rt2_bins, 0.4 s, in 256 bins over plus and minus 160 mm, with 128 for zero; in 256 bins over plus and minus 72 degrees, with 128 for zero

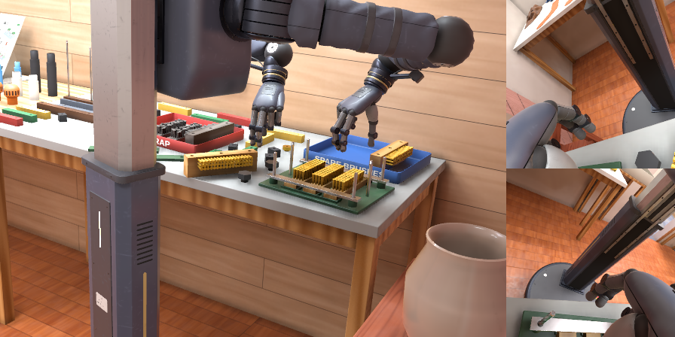R 385 -217 154, 0 -4 -100, -97 23 -1, 75, tips 15 2 125, 24 91 126, 7 92 125, -10 40 66, -22 39 59. L 298 17 127, 1 0 -100, 83 56 1, 74, tips 15 -2 124, 24 -91 125, 6 -91 126, -10 -40 66, -21 -39 59. Base. Camera -775 -1063 561, 66 68 -32, 73 -68 6

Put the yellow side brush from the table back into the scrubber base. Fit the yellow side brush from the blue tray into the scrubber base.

0 167 140 124 123 129 62 57 128 128 128 128 128 128 128 128 128 128 128 128 128 128 129 109 193 98 129 129 180 60 128 128 128 128 128 128 128 128 128 128 128 128 128 128 128 128 128 128
